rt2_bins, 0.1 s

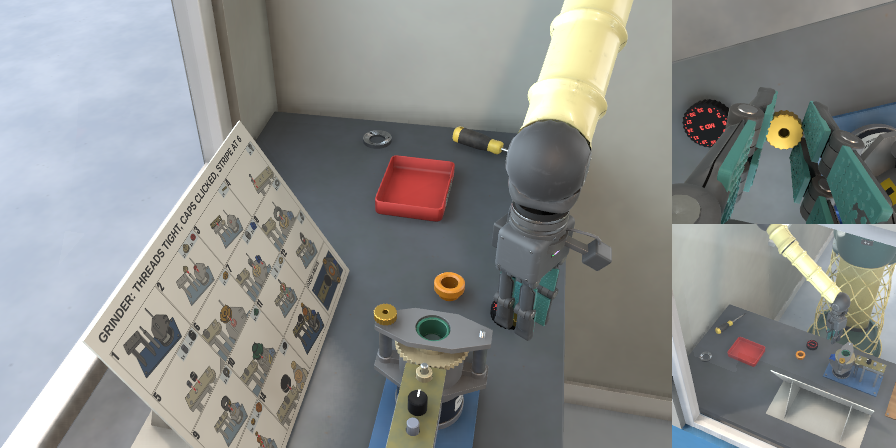R 704 -52 105, 0 0 -100, 64 77 0, 23. Base. Camera 844 585 760, 11 -77 -63, -99 -10 -5

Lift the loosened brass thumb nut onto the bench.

0 127 127 116 128 128 114 255 128 128 128
